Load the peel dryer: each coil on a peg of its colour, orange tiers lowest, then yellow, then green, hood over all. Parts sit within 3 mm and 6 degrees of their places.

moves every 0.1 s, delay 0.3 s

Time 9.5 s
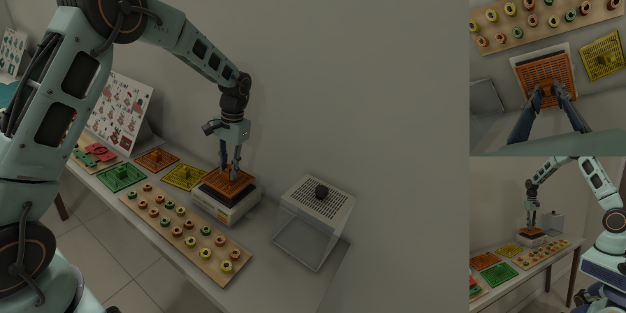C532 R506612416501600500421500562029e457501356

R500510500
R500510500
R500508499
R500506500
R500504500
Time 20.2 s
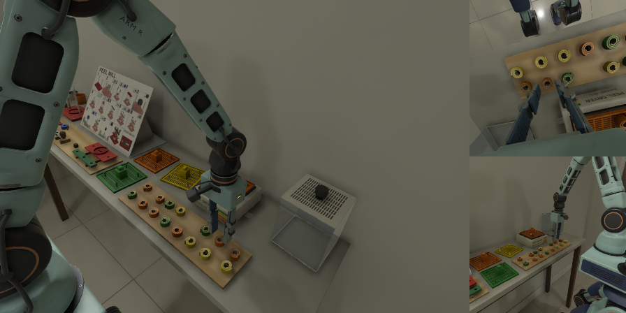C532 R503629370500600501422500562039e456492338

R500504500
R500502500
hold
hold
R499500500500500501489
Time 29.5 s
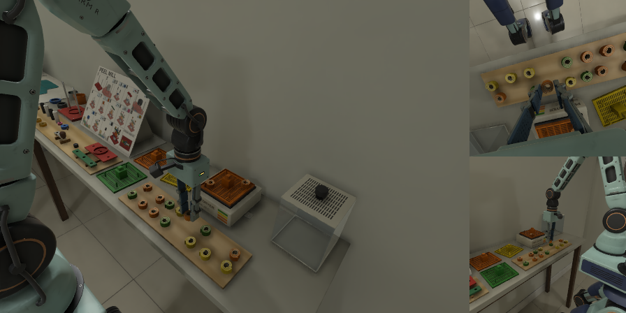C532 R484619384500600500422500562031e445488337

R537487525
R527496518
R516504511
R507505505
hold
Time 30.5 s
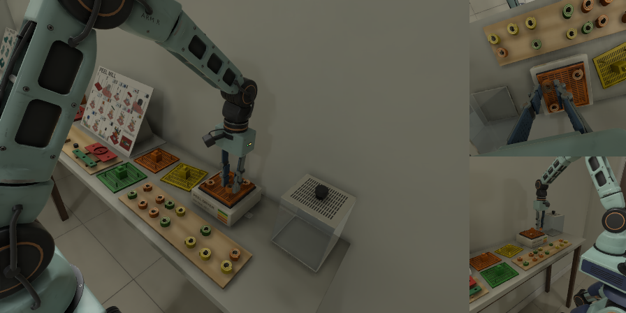C532 R508611400500600500422500562031e456496347

R500505499
R500510499
R499513499
R499514500
R500512500e501504507
R500509500
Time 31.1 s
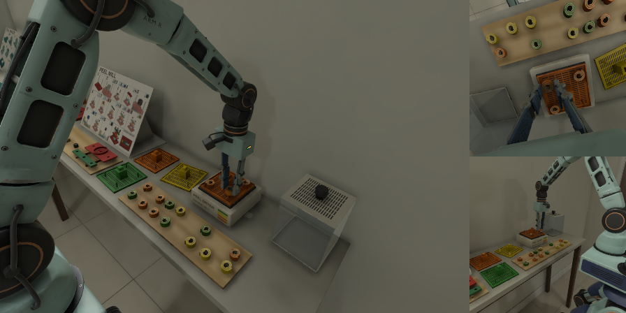C532 R508615400500600500422500562031e456496348

hold
R500501499
hold
hold
R500500500500500500510
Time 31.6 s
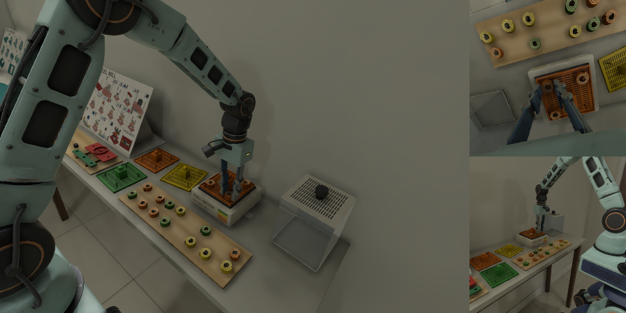C532 R508619400500600500422500562031e457498350

R500500500500500500508
hold
hold
R500498500
R499491500
R496484501500501500500
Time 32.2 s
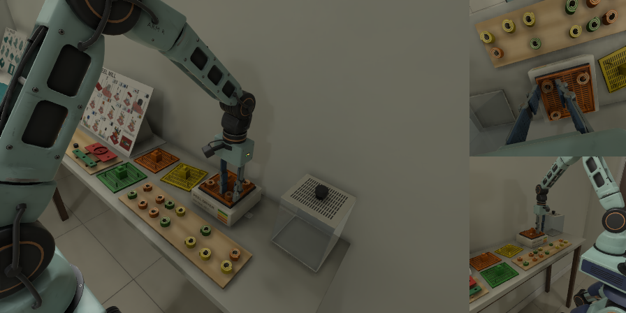C532 R508619400500600500422500562039e457498350

R484482503500507500500
R469484506500513500500
R456492507500516500500
R449501508500516500500
R445509509500517500500
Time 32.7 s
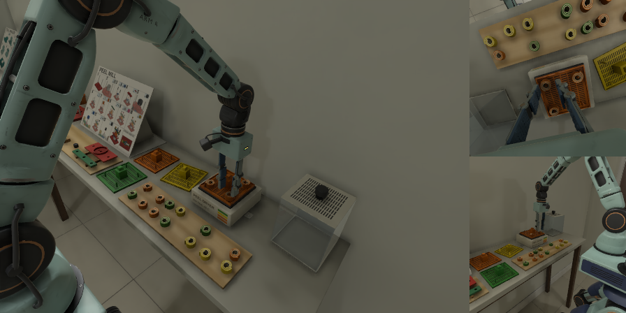C532 R505613400500600501425500566039e454495348

R446513508500516500500
R447518508500516501500
R449521508500516501500
R453524507500516501500
R457525506500516500500
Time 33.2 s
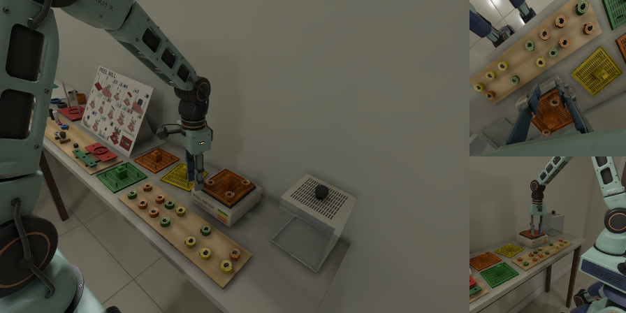C532 R478614404501600501448500585039e441491345

R469521504500514500500
R481515502501511501500
R492507501501507501500
hold
R500500500
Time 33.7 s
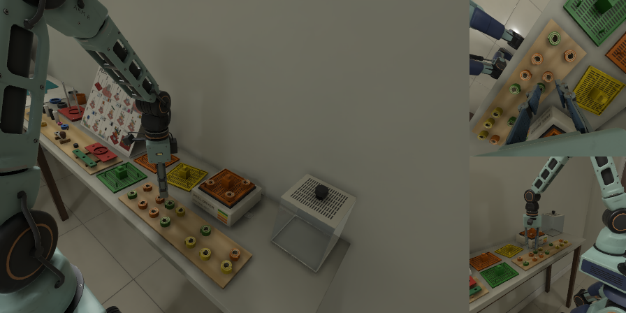C532 R454626408501600500474501597039e432493352

hold
hold
hold
R500504500
R500509500
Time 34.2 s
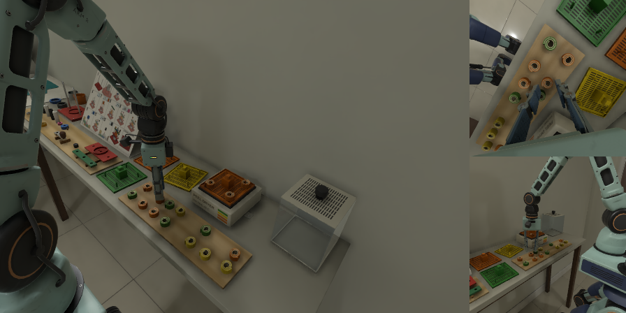C532 R452628408500600501480500598039e432493353

R500512499
R500511499
R500508500
R500505501
hold
hold
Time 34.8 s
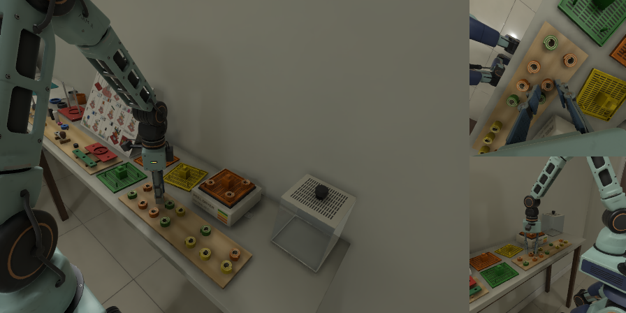C532 R452633408500600500480500598039e432495356

R500499500500500500489
hold
R500500500
hold
hold
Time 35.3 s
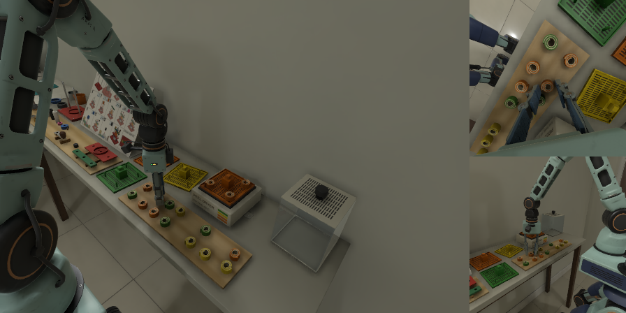C532 R452634408500600500480500598031e432495356

R500500499500500500497
hold
R500500500
hold
R500499500
R500493500
R503485501500499500500
R513479505500494500500
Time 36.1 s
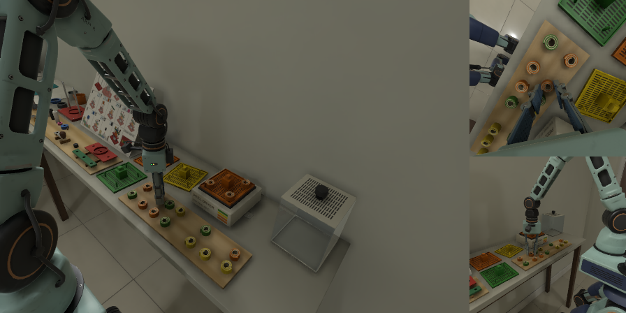C532 R452634408500600501480500598030e432495356

R525476509500490500500
R535475514500489500500
R540475516500489500500
R542477517499488500500
R542479517499488500500
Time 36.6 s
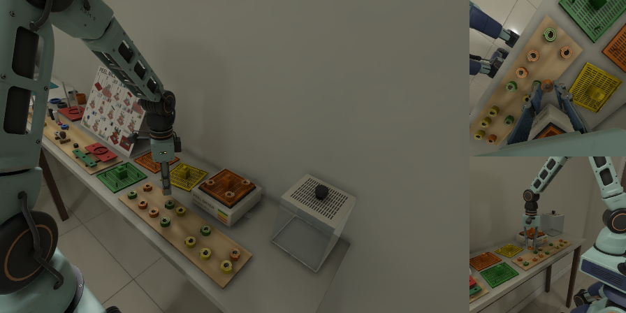C532 R459624410500600501471499596030e434493352

R543481518500489500500
R543482517501489500500
R545484517501489499500
R544487517500489499500
R539494516500489500500
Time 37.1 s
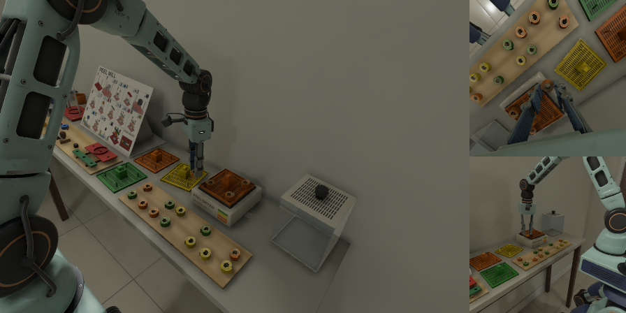C532 R482612420500600500451500587030e443496355

R535500514500490500500
R524507509500492499500
R511511505501493499500
R503509501
R501503500
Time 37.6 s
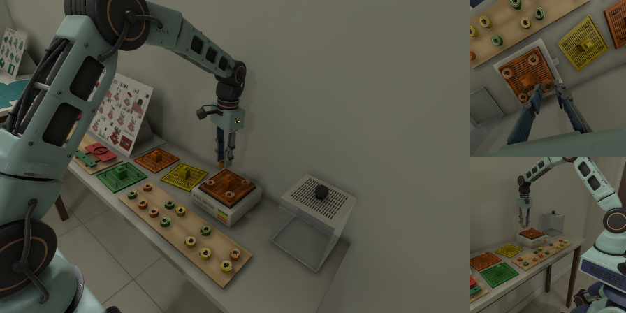C532 R504608428499600500435500576030e455505362

hold
hold
hold
R500505500
R500510500499499500500
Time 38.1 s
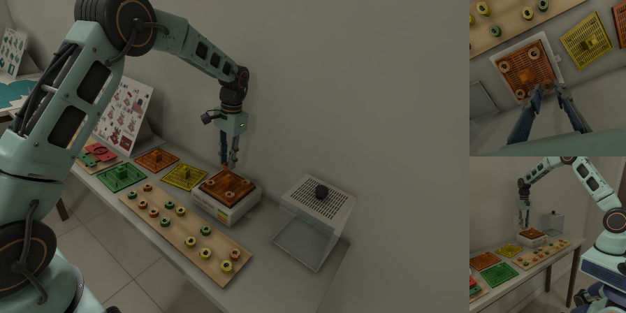C532 R505611429500600501431499573030e457507363

R500514500
R500515501500500500500
R500512500
R500508499
R500504500
hold
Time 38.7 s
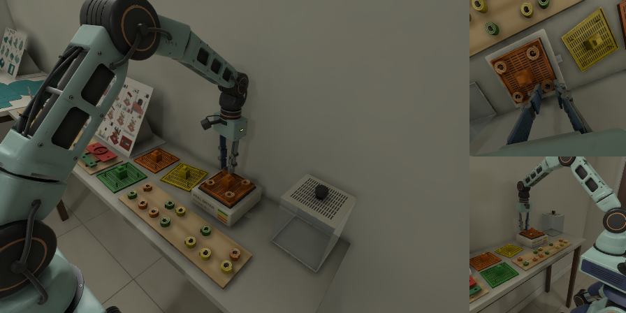C532 R505617429500600500431500572030e459509365

hold
hold
R500500500500500500508
hold
hold
hold
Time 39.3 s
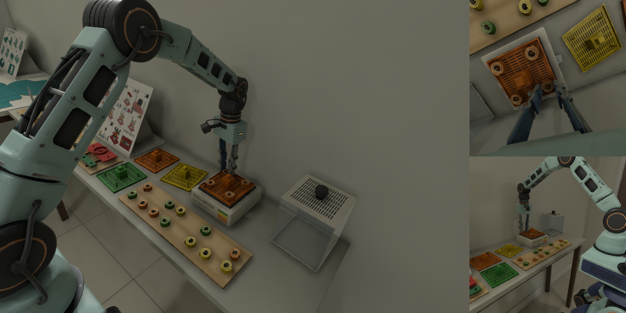C532 R505618429500600500431500572030e459509365

R500496500
R499488501
R492481507500499500500
R480480517500497500500
R468485526500496500506
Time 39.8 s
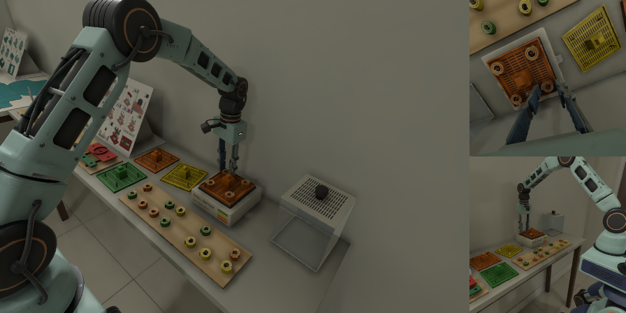C532 R505618429500600500431500572038e459509365

R460491530500497500500
R455496532500497500500
R453500532500496500500
R453503530500496500500
R452506528500497500500
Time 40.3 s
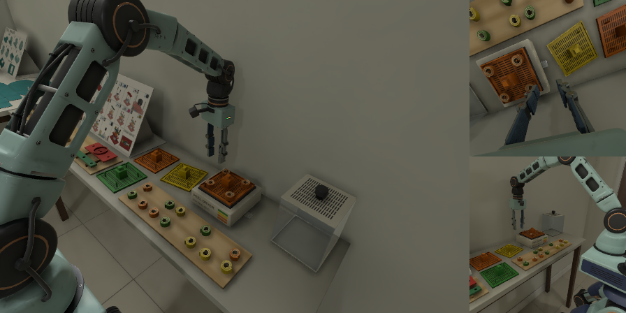C532 R493609439500600501428500569044e453508367

R452508527501497500500
R451510527501496500500
R451511525500496500500
R451513523500497500500
R452516521501497500500
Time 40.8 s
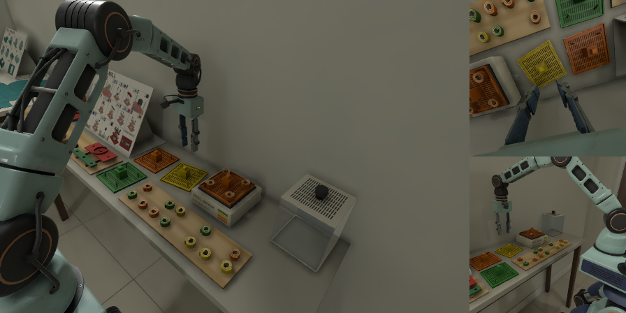C532 R467611454500600500424500565044e442513375

R455517518501497500500
R461516515501497500500
R474513510500497500500
R487508505
R495504501
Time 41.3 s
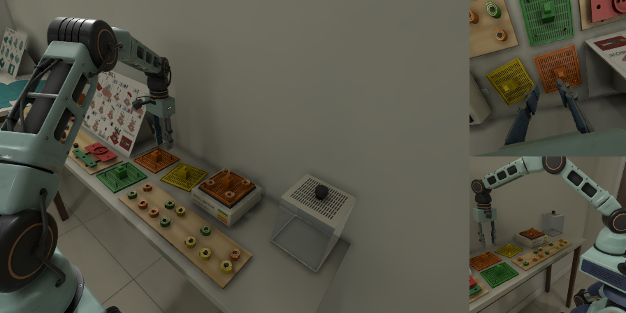C532 R441619466501600500420500560044e431521383

R499501500
R500500500
hold
hold
hold
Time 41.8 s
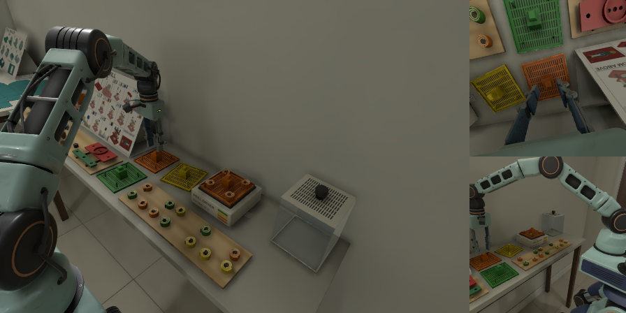C532 R433623469501600500418500558044e428525386

R501509500
R502518501500500501500
R502524501
R501522501
R500516499
R500509500
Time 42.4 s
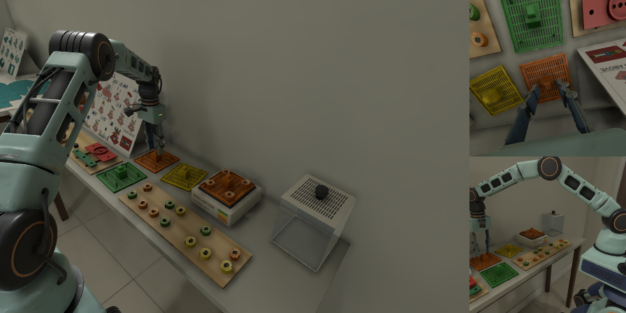C532 R434628469500600500418500558044e428526387

R500504500
R500501500
hold
R500500500500500500479
R500500500
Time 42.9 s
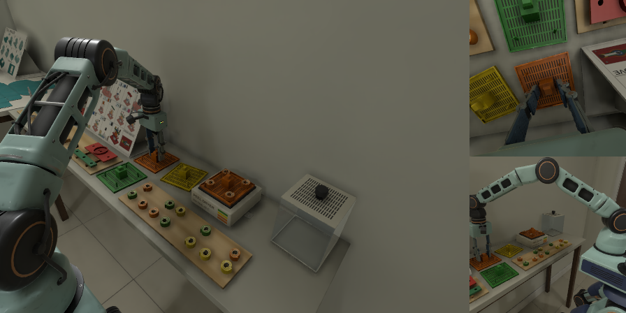C532 R434634469500600500418499558044e429529389

hold
hold
hold
hold
R500500500500500500492
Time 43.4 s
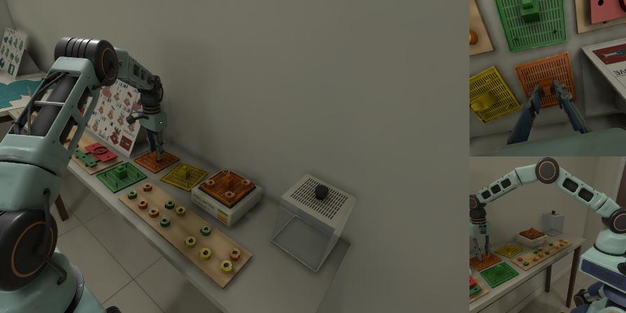C532 R434634469500600500418499558029e429529389

hold
hold
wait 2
R501491499
R504482497
R514473490
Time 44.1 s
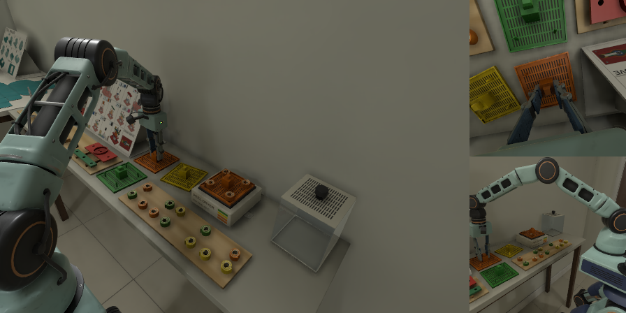C532 R434634469500600500418500558029e429530389

R525469482
R533467476500501500500
R537469472
R538473471499501500500
R539475471499501500500
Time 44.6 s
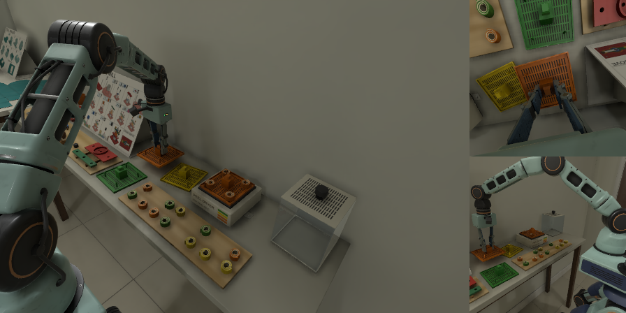C532 R441622464500600501418499558029e431521384

R540477470
R540479469499501500500
R542482468
R542485469500501500500
R544487467
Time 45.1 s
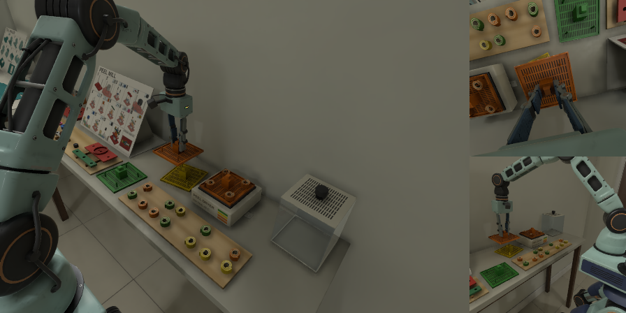C532 R465607446500600501419499559029e441505367

R543489467499501500500
R544492467
R543495467499501500500
R541499468
R539502471500501499500e510499492
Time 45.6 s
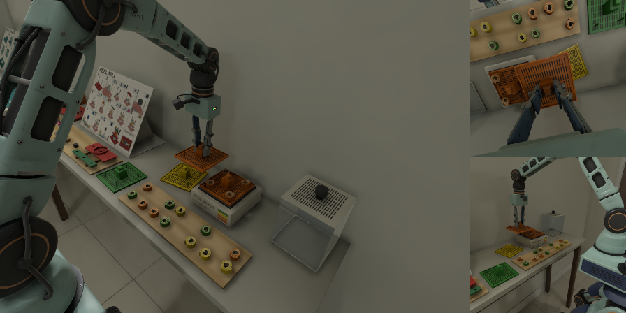C532 R486601430500600501420499560029e448500358

R529505478
R518506486500501500500
R508504494
R503502498
hold
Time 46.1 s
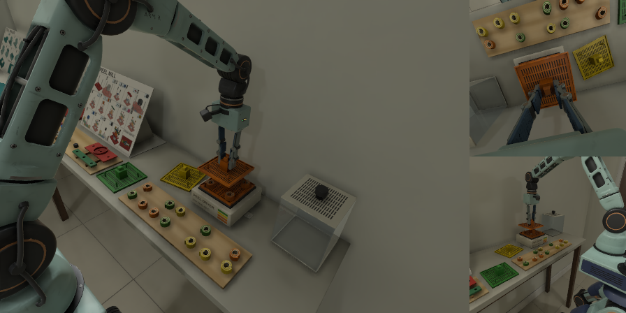C532 R505602416500600501421499561029e454498353

hold
hold
R500503499
R499507499500500499500
R499510499
R500511500
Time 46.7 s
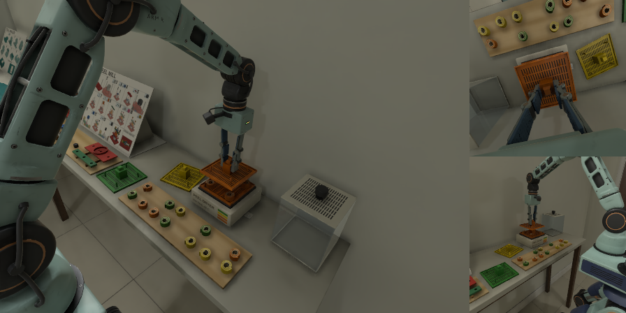C532 R507603415500600501421499562029e455498353

R501509500
R500506500
hold
R500501500
hold
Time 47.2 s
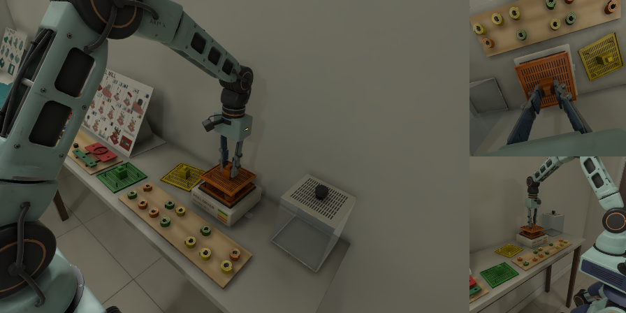C532 R507608414500600501421500562029e456499354

hold
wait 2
R500500500500501500510
hold
R500500500500500500500
hold
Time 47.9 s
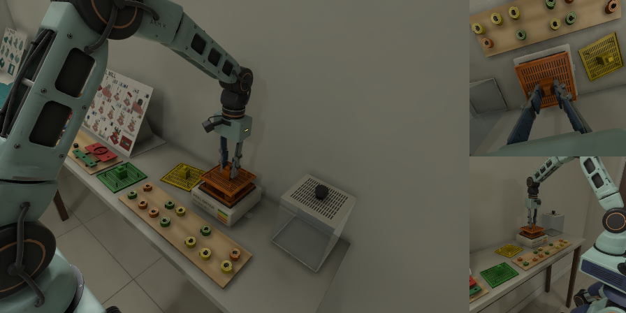C532 R507608414500600501422500562030e456500354

R500496500
R500489500500499500500
R500480498
R501473494
R502474484
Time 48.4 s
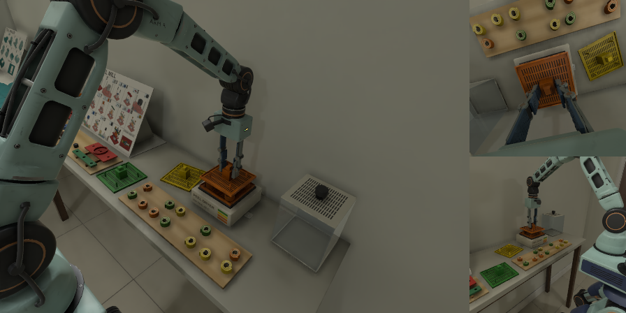C532 R507607414500600501422500562039e456499354

R503482471
R505494461
R506504453
R506513453
R506519453
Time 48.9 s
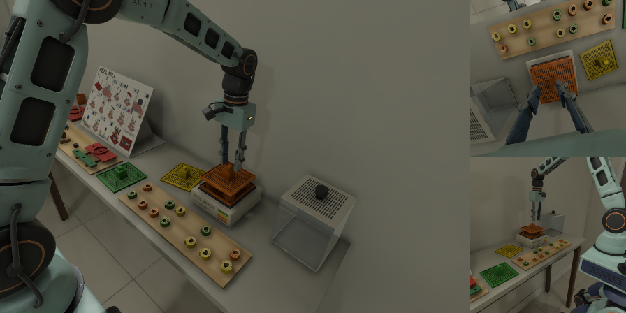C532 R508596405501600501421500561039e453494346

R506523455
R505526456
R505529458
R505533460
R505534466499501500500
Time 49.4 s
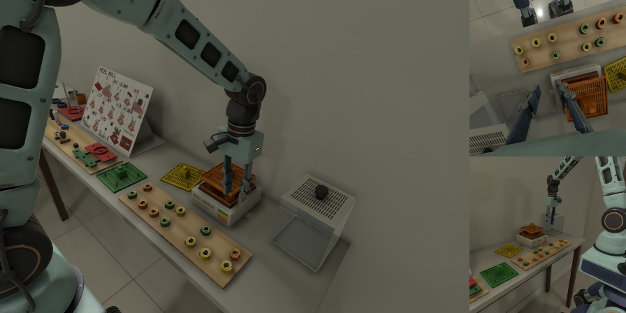C532 R511605381500600501421500561039e451489335

R503535471
R502532478
R501523488
R501514496
R500506499
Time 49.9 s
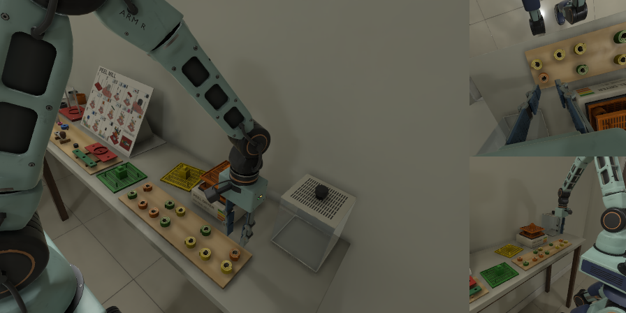C532 R514623362500600501422500562039e457491334

hold
hold
hold
hold
R500504500
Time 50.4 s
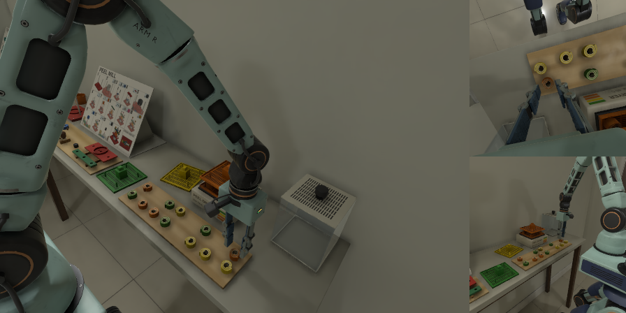C532 R514628360500600500422500562039e461493335

R500509500
R500512500
R500511500
R500508500
R500504500
R500502500
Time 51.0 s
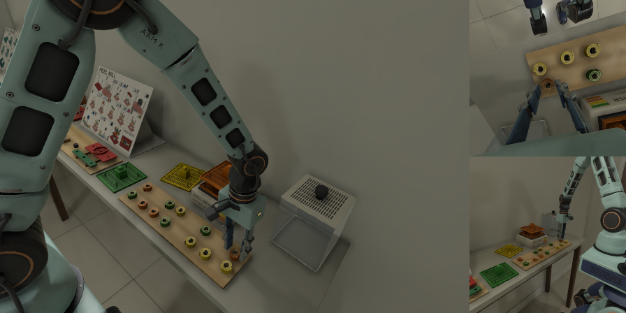C532 R514633360500600500422500562039e463495337

hold
hold
R500500500500500500489
hold
hold
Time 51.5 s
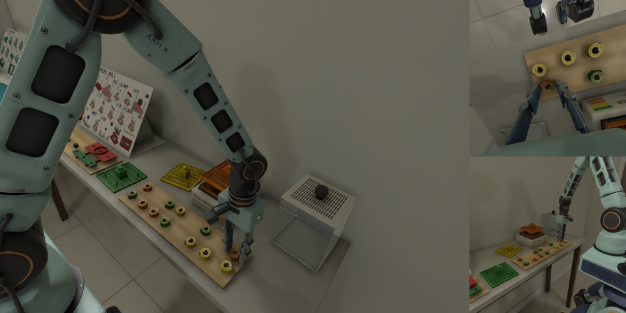C532 R514634360500600500422500562039e464495337

hold
hold
R500500500500500500496
hold
hold
R500492501
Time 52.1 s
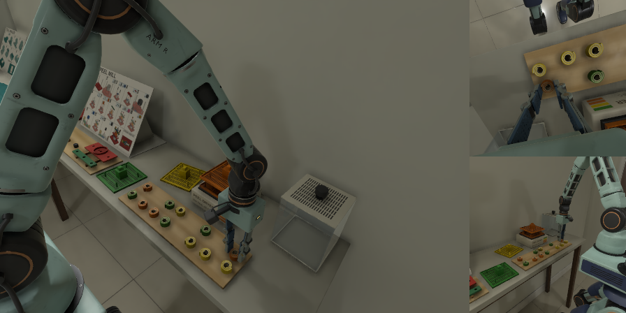C532 R514634360500600500422500562031e464495337

R501484503
R505475513
R509470524
R511468533
R512468538
